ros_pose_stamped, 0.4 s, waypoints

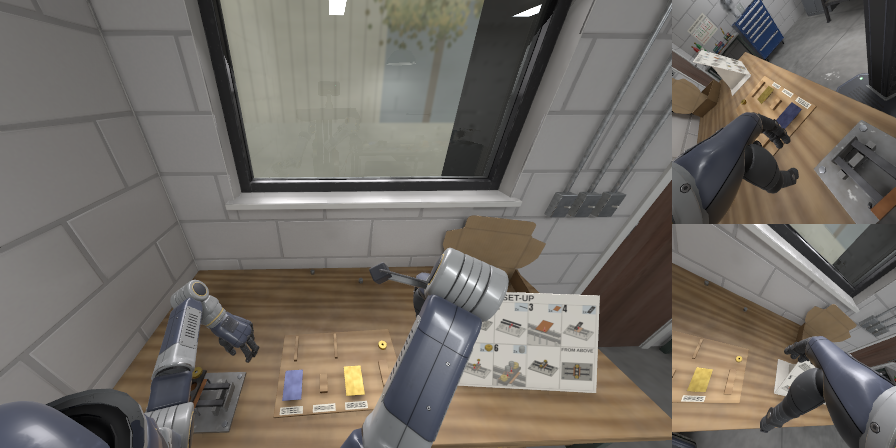R 466 -39 398, 0 0 -100, 100 0 0, 96, tips 15 -12 123, 21 106 124, 4 106 125, -13 107 122, -28 104 102. L 394 425 118, 0 0 -100, -9 100 0, 39, tips 15 -20 124, 24 -74 126, 7 -74 126, -9 -40 66, -21 -39 60. Base. Camera 119 31 803, 82 27 -51, 31 -95 0
right_pose: {position: {x: 0.4665, y: -0.0388, z: 0.3983}, orientation: {x: -0.707, y: -0.707, z: 0.002, w: 0.000}}
right_gripper: {position: 0.0960}
right_thumb: {thumb_x: 0.0149, thumb_y: -0.0120, thumb_z: 0.1231}
right_index: {index_x: 0.0211, index_y: 0.1056, index_z: 0.1242}
right_middle: {middle_x: 0.0039, middle_y: 0.1063, middle_z: 0.1253}
right_ring: {ring_x: -0.0126, ring_y: 0.1067, ring_z: 0.1216}
right_little: {little_x: -0.0282, little_y: 0.1044, little_z: 0.1022}
left_pose: {position: {x: 0.3943, y: 0.4251, z: 0.1179}, orientation: {x: -0.047, y: 0.999, z: -0.001, w: 0.002}}
left_gripper: {position: 0.0392}
left_thumb: {thumb_x: 0.0148, thumb_y: -0.0199, thumb_z: 0.1244}
left_index: {index_x: 0.0236, index_y: -0.0739, index_z: 0.1255}
left_middle: {middle_x: 0.0065, middle_y: -0.0743, middle_z: 0.1257}
left_ring: {ring_x: -0.0095, ring_y: -0.0400, ring_z: 0.0660}
left_little: {little_x: -0.0208, little_y: -0.0395, little_z: 0.0597}
base: {forward: 0.0000, left: 0.0000, turn_left: 0.000}

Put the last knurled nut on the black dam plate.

right_pose: {position: {x: 0.4660, y: -0.0385, z: 0.3984}, orientation: {x: -0.707, y: -0.707, z: 0.001, w: 0.000}}
left_pose: {position: {x: 0.4633, y: 0.3028, z: 0.1176}, orientation: {x: -0.155, y: 0.988, z: -0.003, w: 0.003}}
left_gripper: {position: 0.0390}
left_thumb: {thumb_x: 0.0147, thumb_y: -0.0200, thumb_z: 0.1244}
left_index: {index_x: 0.0236, index_y: -0.0744, index_z: 0.1256}
left_ring: {ring_x: -0.0096, ring_y: -0.0393, ring_z: 0.0655}
left_little: {little_x: -0.0206, little_y: -0.0394, little_z: 0.0598}
